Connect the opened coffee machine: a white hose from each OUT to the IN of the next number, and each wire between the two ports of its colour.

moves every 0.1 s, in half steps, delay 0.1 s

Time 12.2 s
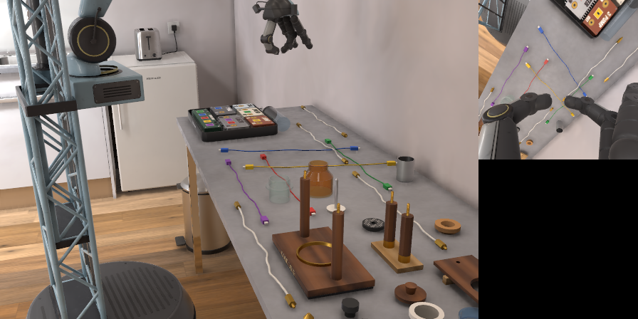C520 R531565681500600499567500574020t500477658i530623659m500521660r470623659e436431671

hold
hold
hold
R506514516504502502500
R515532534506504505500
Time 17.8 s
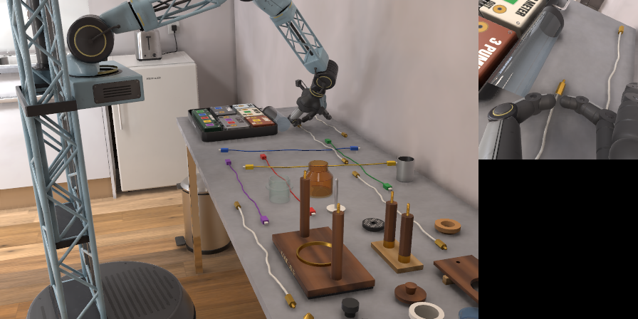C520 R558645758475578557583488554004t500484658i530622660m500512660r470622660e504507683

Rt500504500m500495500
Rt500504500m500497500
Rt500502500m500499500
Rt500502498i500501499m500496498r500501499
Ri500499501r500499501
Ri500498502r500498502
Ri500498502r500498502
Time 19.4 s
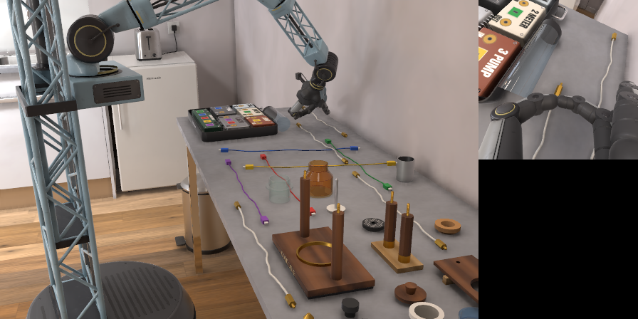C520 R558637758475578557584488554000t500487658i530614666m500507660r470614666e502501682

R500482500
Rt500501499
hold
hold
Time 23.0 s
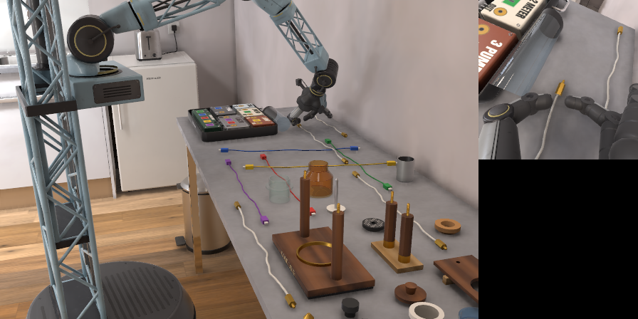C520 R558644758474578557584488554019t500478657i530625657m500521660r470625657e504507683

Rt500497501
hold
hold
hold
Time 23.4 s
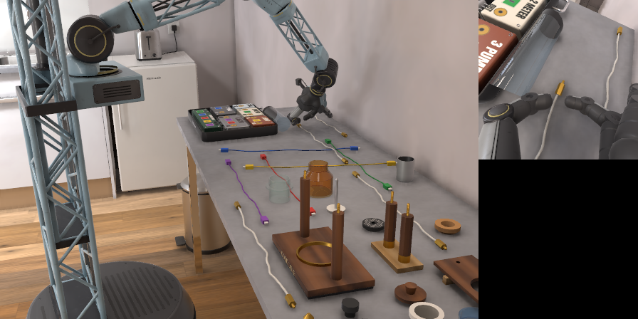C520 R558644758475578557584488554020t500478658i530625657m500521660r470625657e503506683

Rt500497501
Rt500503500m500497500
R496502500t500505500m500495500
hold
Rt500504500m500495500
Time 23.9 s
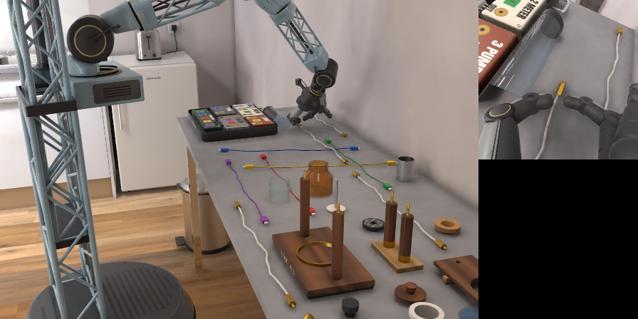C520 R557644758475578557584488553014t500481658i530625657m500518660r470625657e503506683

Rt500503500m500495500
Rt500503500m500495500
Rt500503500m500495500
Rt500504500m500495500
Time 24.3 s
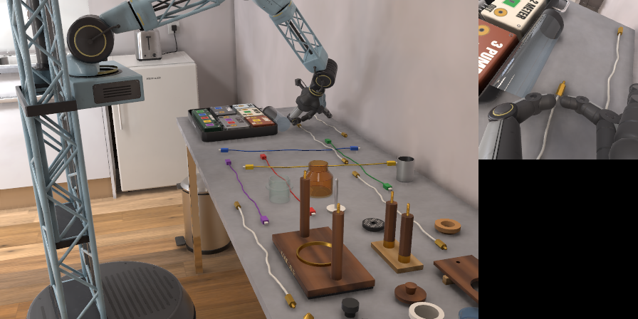C520 R557644758475578557584488553005t500484658i530625657m500512660r470625657e503506683

Rt500504500m500495500
Rt500504500
Rt500504500
Rt500501498i500498502m500497498r500498502
Rt500502498i500494505m500496498r500494505
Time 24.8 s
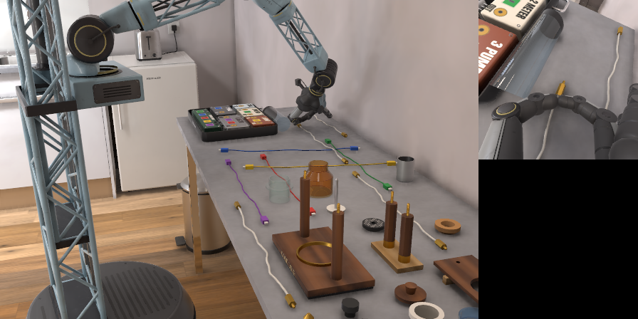C520 R557644758475578557584488553000t500488659i530625657m500508661r470625657e503506683

Ri500493506r500493506
Ri500494505r500494505
R500498500i500494504r500494504
R500496500i500496503r500496503
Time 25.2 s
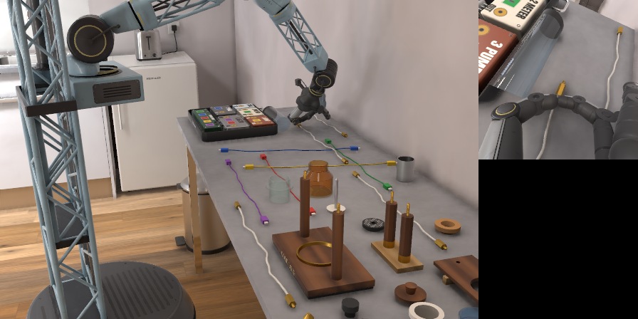C520 R557644758475578557584488553000t500488658i530618663m500508660r470618663e503506683

R500490500i500496503r500496503
R500482500i500496503r500496503
R500472500
R500464500t500501499i500498501r500498501
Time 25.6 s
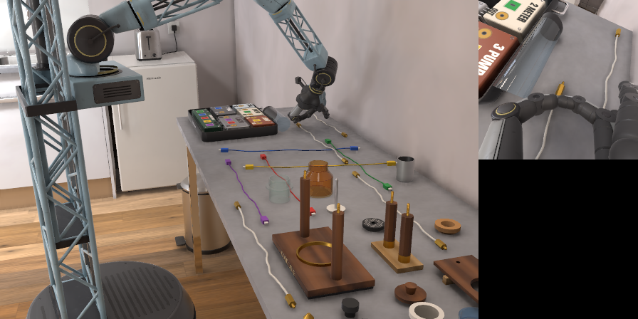C520 R557641758475578557584488553000t500488658i530612667m500508660r470612667e503505682

R500456500
R500458500m500497499
R500464500
R498480499t500501499
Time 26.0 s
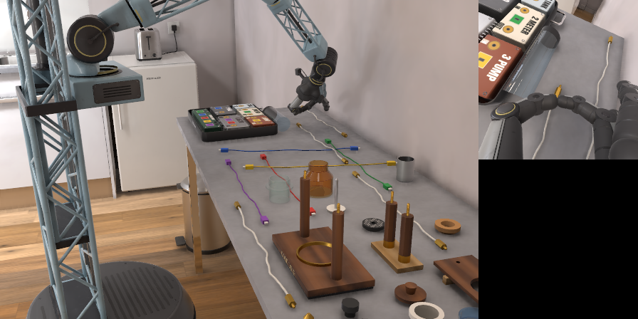C520 R557633758475578557584488553000t500488658i530611668m500507660r470611668e501499682

R500490500
Rm500498498
hold
hold
Rt500500499i500501499m500500499r500501499
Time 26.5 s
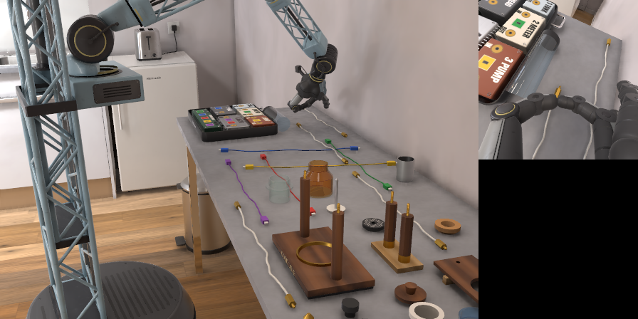C520 R557631758475578557584488553000t500487658i530611667m500508659r470611667e500497682

Rt500495500i500506496m500505500r500506496
Rt500490501i500512491m500512501r500512491
Rt500490501i500512491m500513501r500512491
Rt500493500i500508493r500508493
Rm500504500
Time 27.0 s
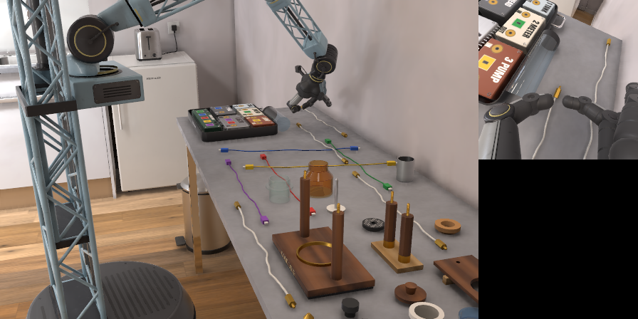C520 R557631758475578557584488553017t500479658i530623659m500519660r470623659e500497682

hold
Ri500505496r500505496
R500488500i500505496r500505496
R500466500
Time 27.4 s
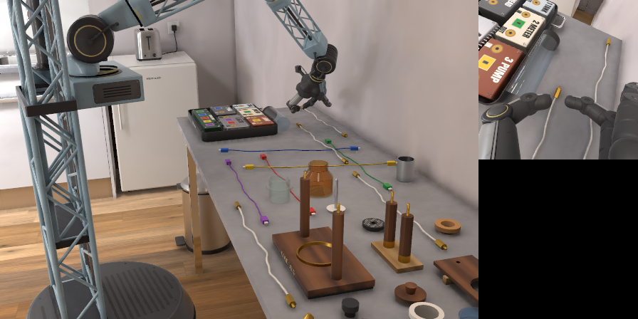C520 R557631758475578557584488553021t500477657i530622660m500521660r470622660e500497682

R500450500i500502498r500502498
R500448500500498500500t500501500
R500470500500490500500
R500506500500482500500
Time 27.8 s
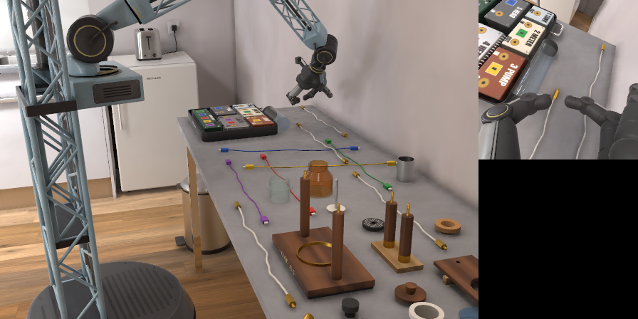C520 R557622758475578557583488554021t500477657i530625657m500521660r470625657e498491681

R502540501500476500500
R504564502500468500500
R504564502500468500500
R501552503500476500500
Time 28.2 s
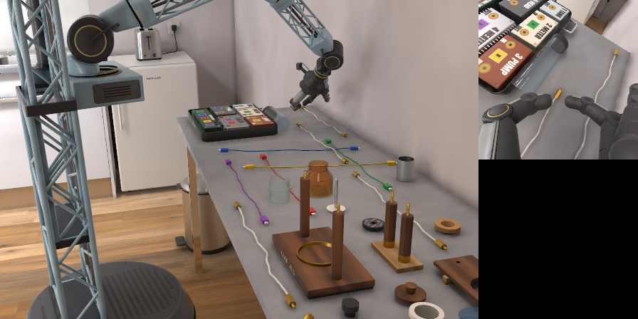C520 R558630758464578551571487569020t500477657i530625657m500521660r470625657e501500684

R499532502500484500500
R498518499500490500500
R500510500
hold
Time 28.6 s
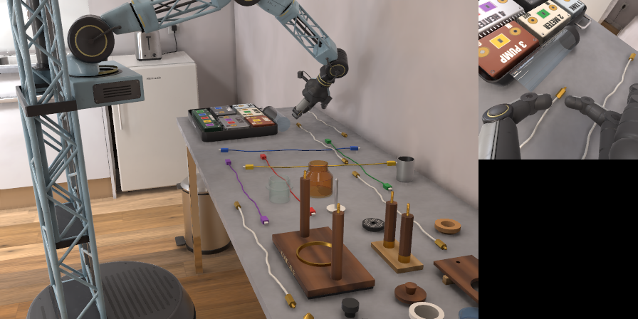C520 R558637758459578547563488576020t500477657i530625657m500521660r470625657e504511687

hold
R500500500
hold
R501508498500498500500t500497501m500502500
R501524498
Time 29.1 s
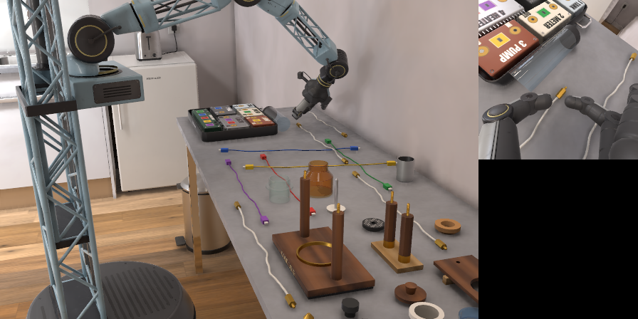C520 R558637758459578547564488576020t500477657i530625657m500521660r470625657e504511687

R501536498t500497500m500502500e504526511
R500536500
R500526500t500499500
R500514500
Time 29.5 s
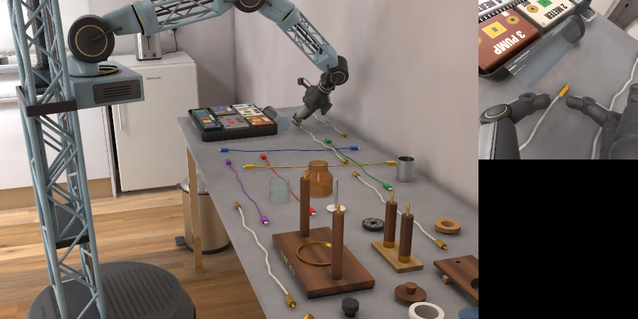C520 R558644758458578546563488577025t500475658i530625657m500523660r470625657e505516688

hold
hold
hold
R500504500
R500508500
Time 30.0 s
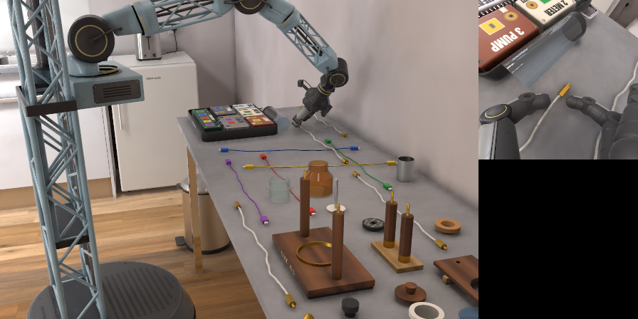C520 R558645758458578547563488577026t500474658i530625657m500523660r470625657e505517688

R498512499
R500510500498500499500
R500510500
R499510502
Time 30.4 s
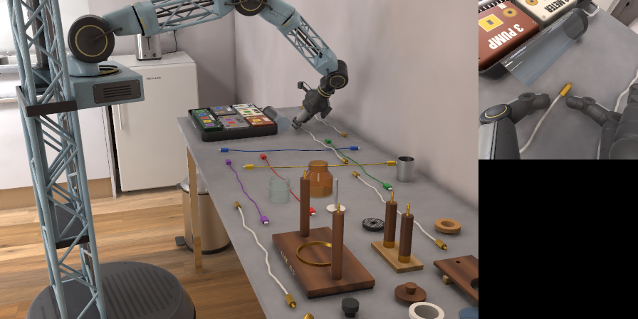C520 R558647758459578546563488577026t500474658i530625657m500523660r470625657e505519689

R498512499500502500500
R500510500
R500508500
R499506502
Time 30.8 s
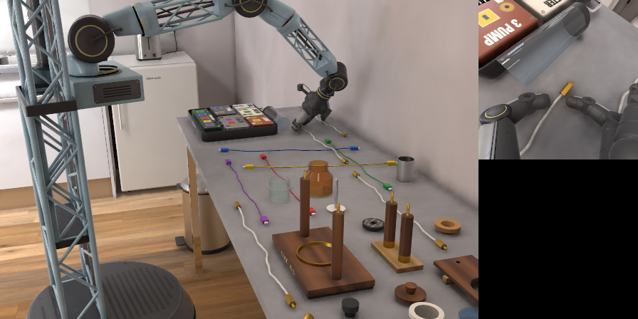C520 R558649758459579546564488576026t500474658i530625657m500523660r470625657e506520689

R500500500
hold
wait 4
Rt500503500m500497500
Rt500505500m500495500
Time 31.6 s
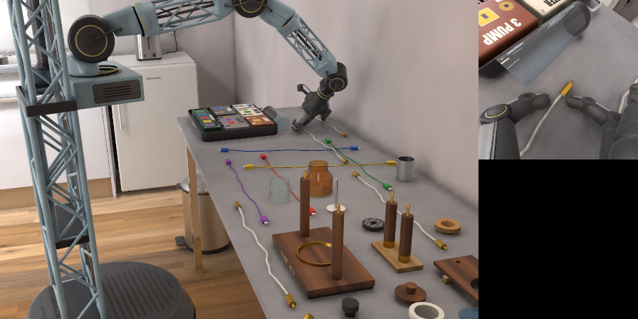C520 R558649758459579546564488576026t500474658i530625657m500523660r470625657e506520689

Rt500505500m500495500
Rt500504500m500495500
Rt500503500m500495500
Rt500503500m500495500
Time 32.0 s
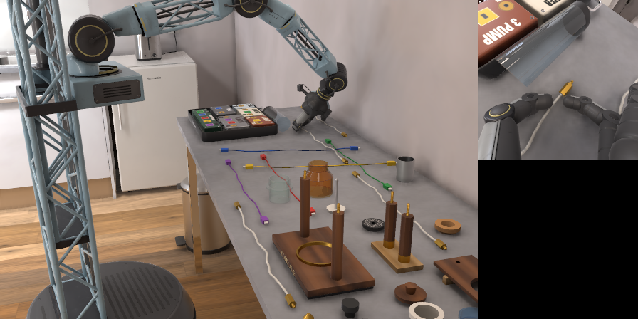C520 R558649758459579546564488576015t500479658i530625657m500517660r470625657e506520689

Rt500503500m500495500
Rt500504500m500495500
Rt500504500m500495500
Rt500504500m500495500
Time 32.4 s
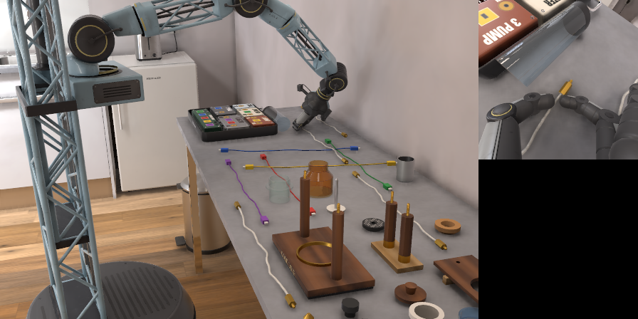C520 R558649758459579546564488576006t500483658i530625657m500512660r470625657e506520689

Rt500505500m500495500
Rt500505500m500494500
Rt500505499m500494499
Rt500505499
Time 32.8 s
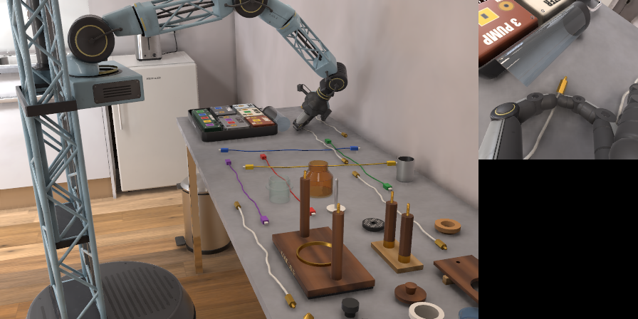C520 R558649758459579546564488576000t500487659i530625657m500507661r470625657e506520689

Rt500503499m500498499
Rt500503497i500498501m500494496r500498502
Rt500506496i500494505m500489494r500493506
Rt500508494i500493506m500486491
